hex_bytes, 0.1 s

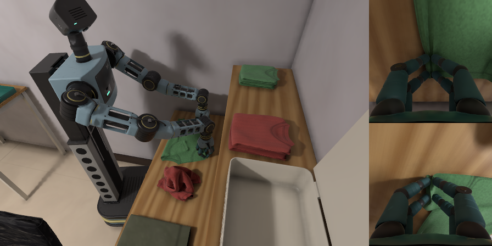R 73 905 735, 0 100 0, -96 0 -27, 2, tips 18 -7 131, 19 11 131, -19 10 131, -19 -9 132. L 71 905 969, 0 100 0, -97 0 25, 1, tips 19 8 131, 19 -9 131, -19 -9 131, -19 10 131. Base. Camera 921, -3 67 74, 100 5 0

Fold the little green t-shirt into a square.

80180A7FF800800800FFF8008178018007EC7FE8007EB8018008147FC802811800800800800FFE8007F08018008118008008148028007F17FF800800800
